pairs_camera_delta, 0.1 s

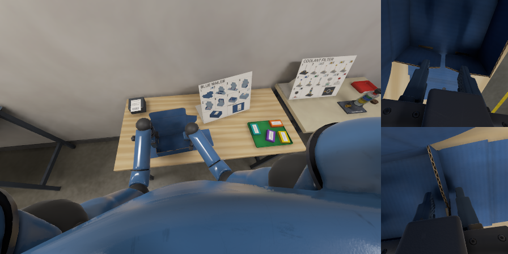R -1 83 908, -4 32 95, 98 -16 9, 36. L -234 101 839, 1 50 87, 19 85 -49, 48. Base. Head -10 60. Camera 861, 0 -50 -87

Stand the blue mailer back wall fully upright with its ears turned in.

R: position x=+1 y=+13 z=+10 rotation rx=-11.0 ry=+1.7 rz=-1.0 | L: position x=+0 y=+2 z=+4 rotation rx=-0.3 ry=+0.0 rz=-0.1 | base forward=+0 left=+0 turn_left=+0.0 | head pan=+0.1 tilt=+0.0
